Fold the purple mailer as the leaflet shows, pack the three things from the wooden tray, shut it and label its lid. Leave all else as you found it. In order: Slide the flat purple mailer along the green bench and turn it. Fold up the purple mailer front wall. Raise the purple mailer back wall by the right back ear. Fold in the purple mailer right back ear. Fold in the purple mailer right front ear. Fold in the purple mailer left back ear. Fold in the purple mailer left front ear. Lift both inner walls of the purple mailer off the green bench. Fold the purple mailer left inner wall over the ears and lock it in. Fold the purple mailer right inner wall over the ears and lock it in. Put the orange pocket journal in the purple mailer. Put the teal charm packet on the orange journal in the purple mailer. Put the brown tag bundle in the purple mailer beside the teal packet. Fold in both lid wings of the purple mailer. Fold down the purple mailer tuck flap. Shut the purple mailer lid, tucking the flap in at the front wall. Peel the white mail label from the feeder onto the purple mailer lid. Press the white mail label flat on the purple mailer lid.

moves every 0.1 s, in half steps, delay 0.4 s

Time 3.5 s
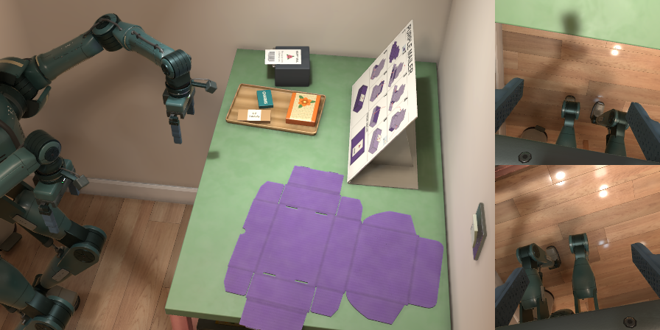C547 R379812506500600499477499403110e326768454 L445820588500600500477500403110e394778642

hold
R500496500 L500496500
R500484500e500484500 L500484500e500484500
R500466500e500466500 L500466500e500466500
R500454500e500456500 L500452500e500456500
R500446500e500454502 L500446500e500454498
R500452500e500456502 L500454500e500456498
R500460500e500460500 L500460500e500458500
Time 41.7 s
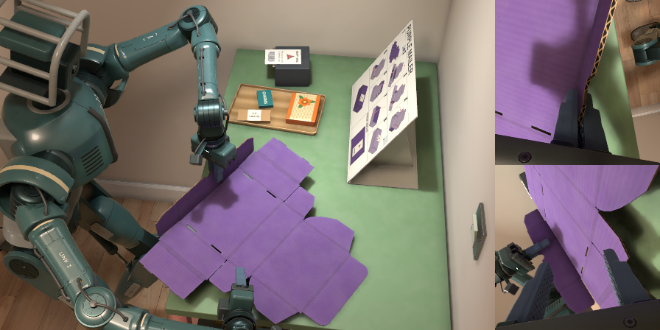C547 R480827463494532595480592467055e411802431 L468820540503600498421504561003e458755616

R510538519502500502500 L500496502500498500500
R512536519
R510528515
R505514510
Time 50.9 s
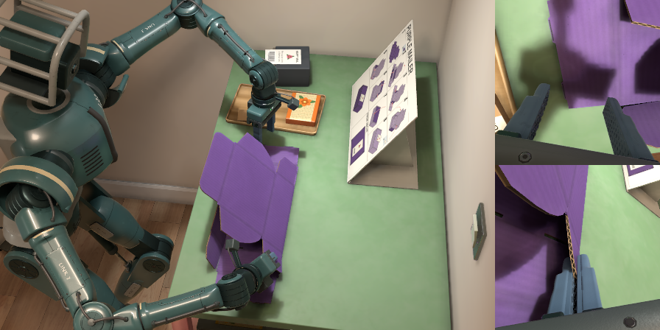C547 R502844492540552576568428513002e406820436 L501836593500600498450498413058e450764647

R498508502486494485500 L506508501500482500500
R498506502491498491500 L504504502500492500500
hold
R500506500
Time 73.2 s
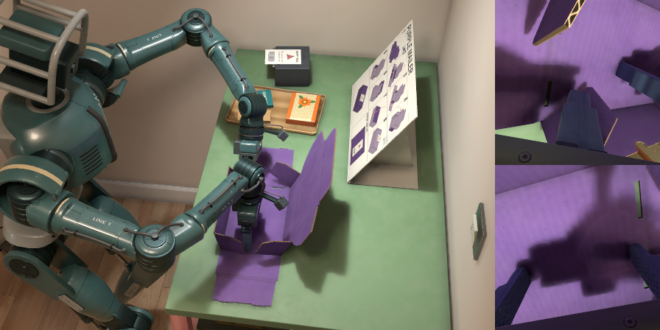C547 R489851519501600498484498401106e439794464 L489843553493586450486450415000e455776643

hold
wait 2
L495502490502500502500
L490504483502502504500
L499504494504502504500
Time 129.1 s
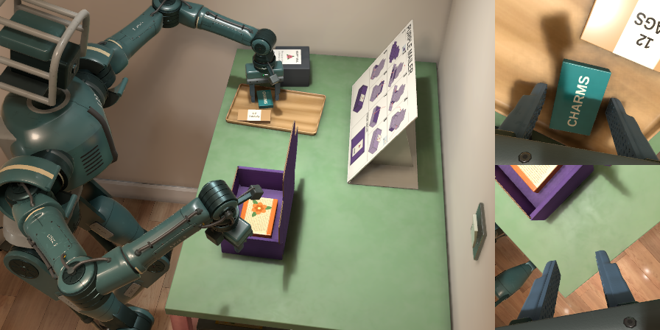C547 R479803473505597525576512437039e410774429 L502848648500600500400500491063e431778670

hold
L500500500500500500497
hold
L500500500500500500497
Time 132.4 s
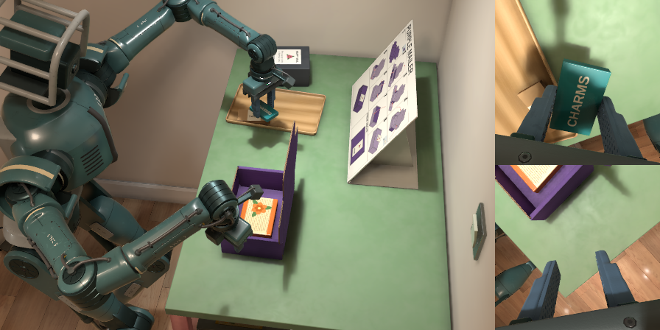C547 R479803473505597525576512437039e410774429 L500822603501600501428501430044e444763655

L495498416500462500500e526488441
L495498414498462500500e523488437
L492500410498464500500
L492500404500472500500
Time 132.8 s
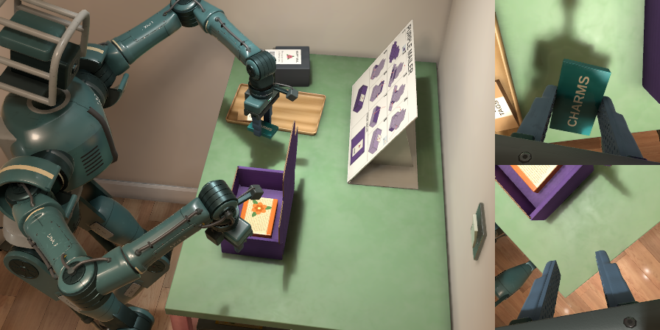C547 R479803473505597525576512437039e411774429 L499822584500600500451501413044e450760644

L487500397500482500500
L485500393e515496412
L485500393e508498409
L485502393e504506407
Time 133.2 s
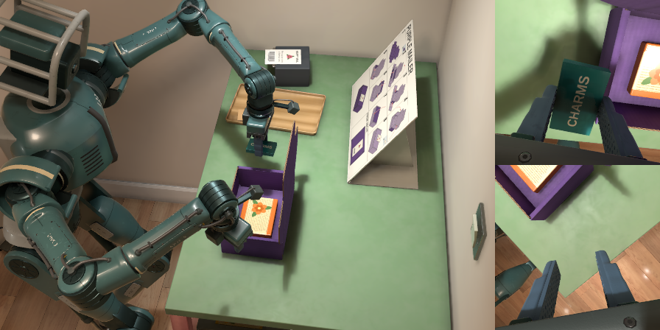C547 R479803473505597525576512437039e410774429 L497821565500600500476500403044e456758629

L485504395e500512407
L486504407e495512416
L490508423e492514428
L497516450
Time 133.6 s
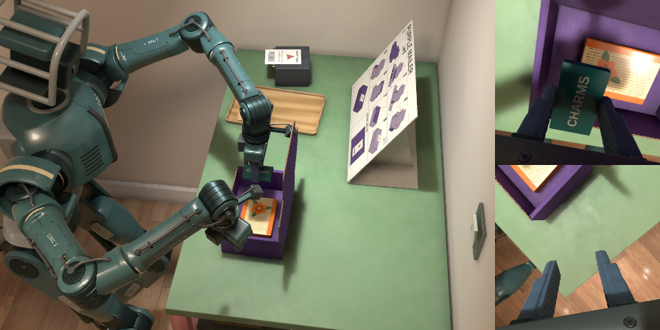C547 R479803473505597525576512437039e410774429 L494822541500600501482501402044e459757610

L501524474
L503528490
L504524498
L504514500
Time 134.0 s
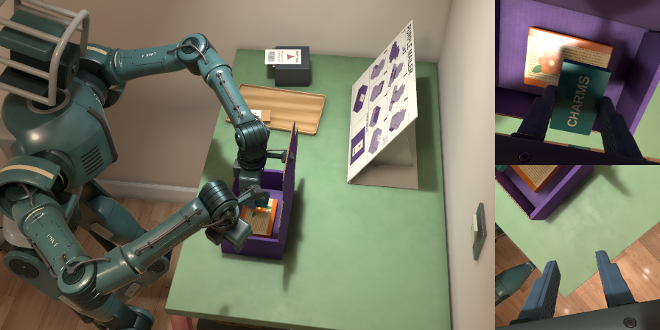C547 R479803473505597525576512437039e410774429 L491823522500600501481501402044e459760591

hold
L500500500
hold
L500500502
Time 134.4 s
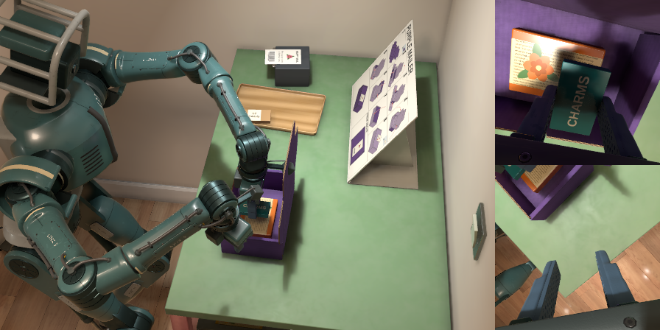C547 R479803473505597525576512437039e410774429 L492829520500600501481501402044e459764587

L502508502
L506522499
L504542500
L502556500
L500552500
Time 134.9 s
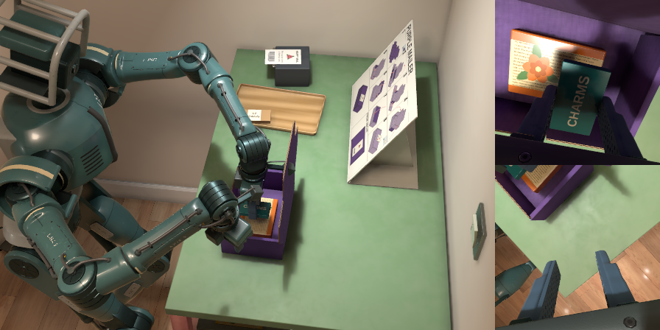C547 R479803473505597525576512437039e410774429 L492829520501600500481500402044e459765587

L500538500e501514494
L500524500
L500512500500500500511
L500506500
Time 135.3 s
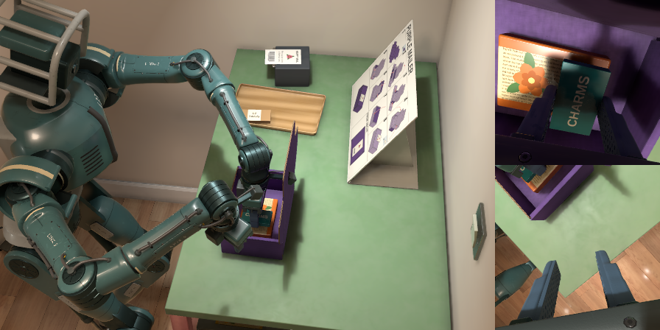C547 R479803473505597525576512437039e410774429 L493839520500600500481501402044e460769586

hold
hold
hold
hold
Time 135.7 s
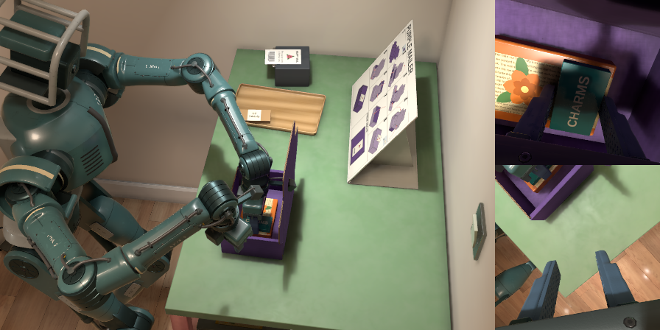C547 R479803473505597525576512437039e410774429 L493843520500600500481501402053e460772585

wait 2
L500490500
L498474500
L496450500
L494432503
L495432509
L496444517e496464517
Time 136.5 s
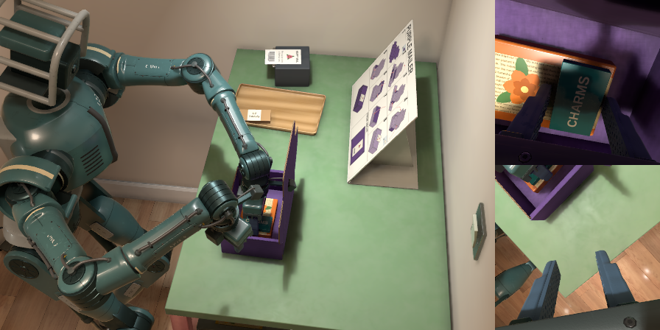C547 R479803473505597525576512437039e410774429 L493843520500600500481501402055e460772585

L499462530
L503476546
L507488568
L513494587e503484582
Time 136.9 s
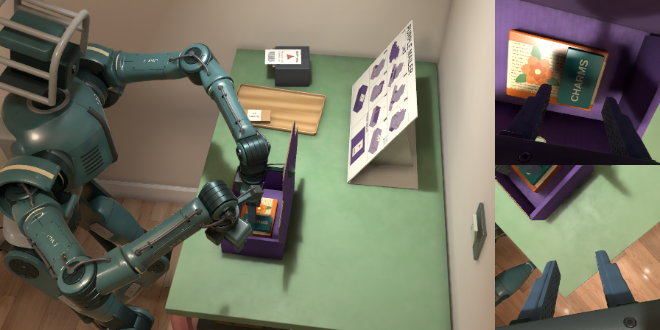C547 R479803473505597525576512437039e410774429 L492830521501600500481500402055e460765588

L517496599e499486587
L515496603e494492591
L515498605e489496590
L515498603500506500500e485498586
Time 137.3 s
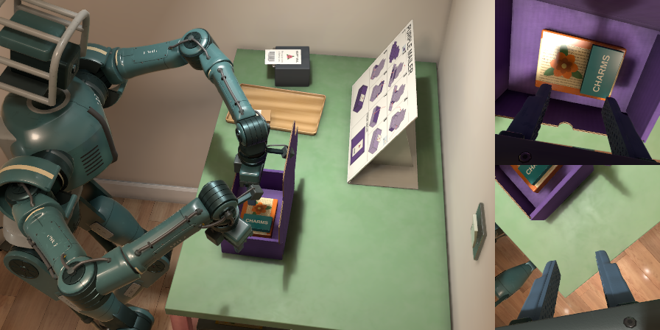C547 R479803472505597525576512437039e410774429 L492824531501600500481500402055e460760598

L510498595500518500500e484502578
L503498586502528500500e481504570
L500500572502534500500e482506558
L498500561500536500500e483508550
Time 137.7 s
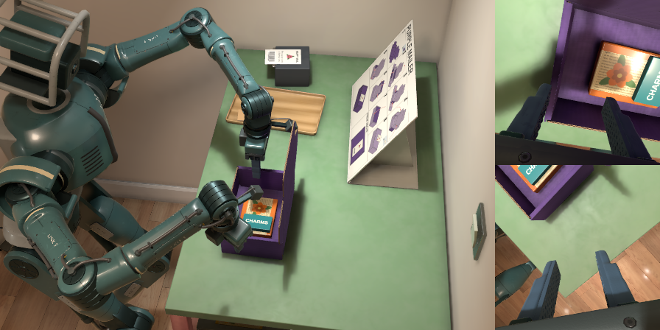C547 R479803473505597525576512437039e410774429 L496823553501600500481500402055e459758618

L498500557500536502500e483508546
L496500557502536500500e481508544
L496500557502536500500e478506543
L498500557500536500500
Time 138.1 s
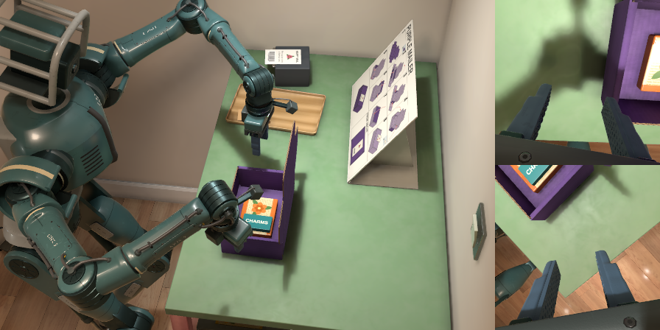C547 R479803473505597525576512437039e410774429 L497823572501600500463500407055e455759634

L498500557500536500500
L498500559500536500500
L498500559502536500500
L496500557502536500503
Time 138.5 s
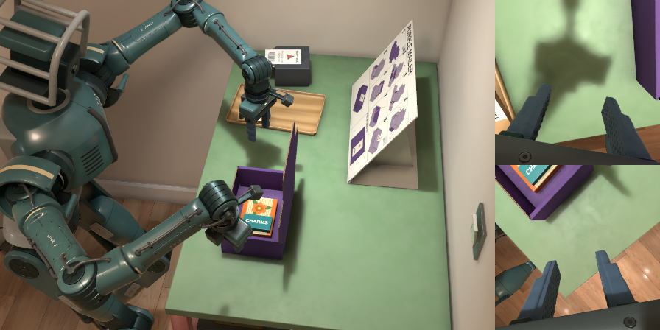C547 R479803473505597525576512437039e410774429 L496823585501600500439501421055e450760644

L498502557500536500500
L498504559500536502510
L496512561500536502500e473510531
L496520559500536500513
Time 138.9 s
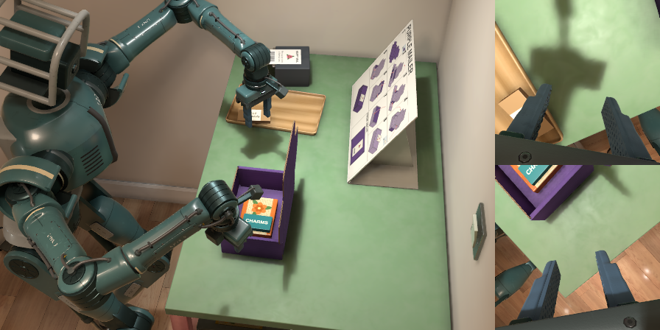C547 R479803473505597525576512437039e410774429 L496823598501600500420501441055e445763653

L498526555502532498500
L497530551502528500517
L499530548500526500500
L499530548500526500517
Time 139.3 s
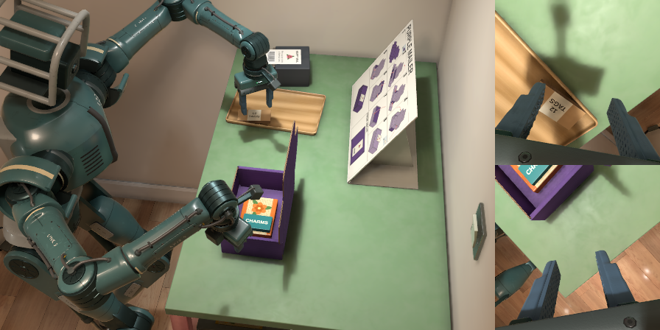C547 R479803473505597525576512437039e410774429 L495824611500600500406500465067e439766661

L497530549500526500500
L497528547500524500509
L500522536502520500500
L500514522502514500500
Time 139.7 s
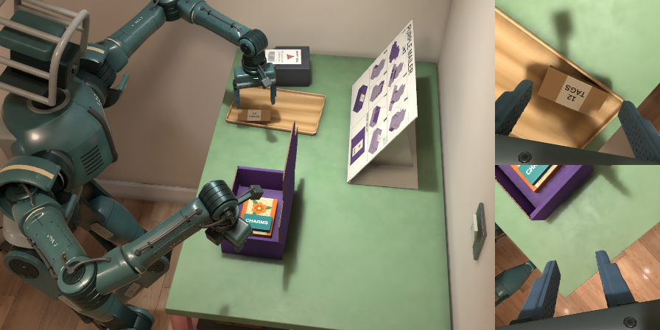C547 R479803473505597525576512437039e410774429 L495830622501600500401501487093e434771667

L499506510
L498502504
hold
hold
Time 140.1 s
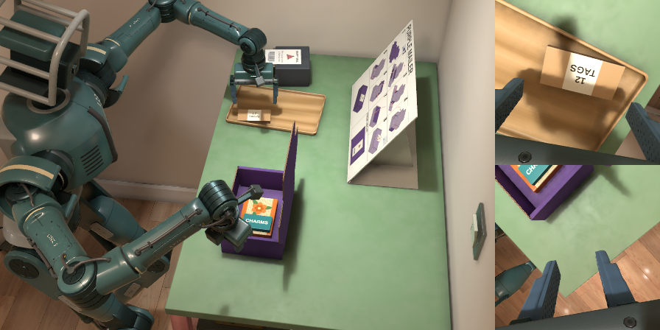C547 R479803473505597525576512437039e410774429 L494836632501600500400501505110e430774670

L499508492
L498518484
L498530478498498502500
L497538476e513500491
